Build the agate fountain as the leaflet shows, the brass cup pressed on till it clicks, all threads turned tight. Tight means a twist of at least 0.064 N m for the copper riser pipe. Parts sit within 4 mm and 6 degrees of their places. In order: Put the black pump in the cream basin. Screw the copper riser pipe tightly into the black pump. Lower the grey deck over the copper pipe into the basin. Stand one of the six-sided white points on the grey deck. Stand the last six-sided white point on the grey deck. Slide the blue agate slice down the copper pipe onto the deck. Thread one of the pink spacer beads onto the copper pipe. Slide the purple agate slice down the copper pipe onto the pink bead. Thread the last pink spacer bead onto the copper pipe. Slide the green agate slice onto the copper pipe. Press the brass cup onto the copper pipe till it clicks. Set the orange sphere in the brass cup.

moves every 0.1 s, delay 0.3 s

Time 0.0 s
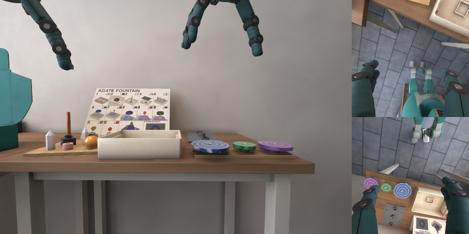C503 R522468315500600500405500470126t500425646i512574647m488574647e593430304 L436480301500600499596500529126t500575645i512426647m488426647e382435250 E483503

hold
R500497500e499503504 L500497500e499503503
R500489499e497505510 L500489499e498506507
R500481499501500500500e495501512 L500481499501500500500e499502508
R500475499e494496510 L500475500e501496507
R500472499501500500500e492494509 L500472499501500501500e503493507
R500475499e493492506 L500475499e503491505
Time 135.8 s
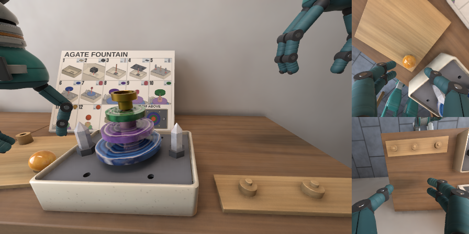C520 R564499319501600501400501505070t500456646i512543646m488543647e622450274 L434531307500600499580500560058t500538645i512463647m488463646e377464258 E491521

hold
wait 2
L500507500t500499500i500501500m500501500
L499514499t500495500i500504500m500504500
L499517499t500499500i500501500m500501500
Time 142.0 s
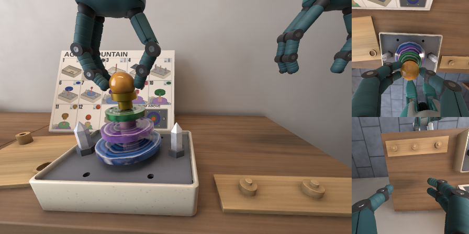C520 R564499319501600501400501505070t500456646i512543646m488543647e622450274 L478506306500600500600500495034t500526645i512475647m488475646e407455282 E491521

hold
Lt500501500
Lt500501500i500499500m500499500
Lt500501500
hold
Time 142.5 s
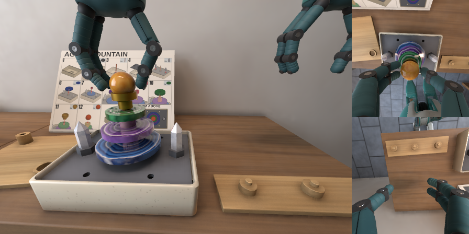C520 R564499319501600501400501505070t500456646i512543646m488543647e622450274 L478506306500600500600500495042t500530645i512471647m488471646e407455282 E491521

hold
L500491500
L500480499
L499471495
L496468489
L492476475
L488489463
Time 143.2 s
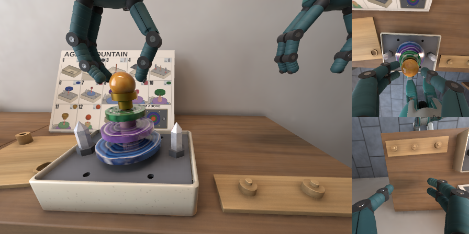C520 R564499319501600501400501505070t500456646i512543646m488543647e622450274 L478501306500600500600500495043t500530645i512470647m488470646e407453282 E491521

L485499456e478493485
L485505454499500500500
L486506457
L488506461
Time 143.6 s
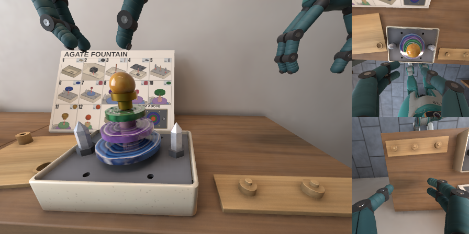C520 R564499319501600501400501505070t500456646i512543646m488543647e622450274 L475492296500600500600500495043t500530645i512470647m488470646e403447278 E491521

L491505470
L494503480
L497501490
hold
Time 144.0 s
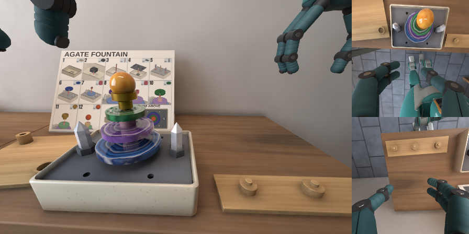C520 R564499319501600501400501505070t500456646i512543646m488543647e622450274 L469494277500600500600500495043t500530645i512470647m488470646e394446272 E491521

L500500500
hold
hold
hold
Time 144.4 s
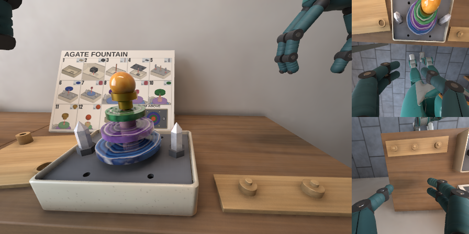C520 R564499319501600501400501505070t500456646i512543646m488543647e622450274 L467494271500600500600500495043t500530645i512470647m488470646e392446270 E491521

hold
hold
hold
hold
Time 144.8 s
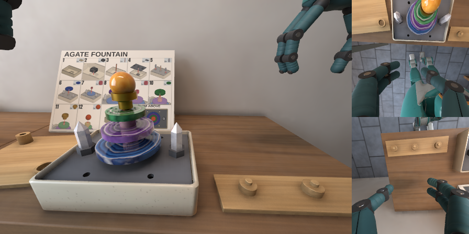C520 R564499319501600501400501505070t500456646i512543646m488543647e622450274 L467494271500600499600500495043t500530645i512470647m488470646e392446270 E491521

hold
hold
hold
hold
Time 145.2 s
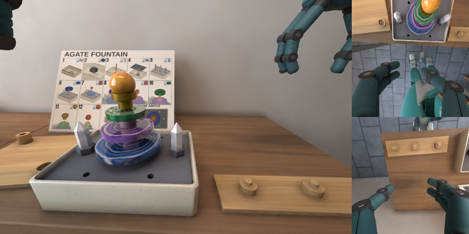C520 R564499319501600501400501505070t500456646i512543646m488543647e622450274 L467494271500600499600500495043t500530645i512470647m488470646e392446270 E491521

done
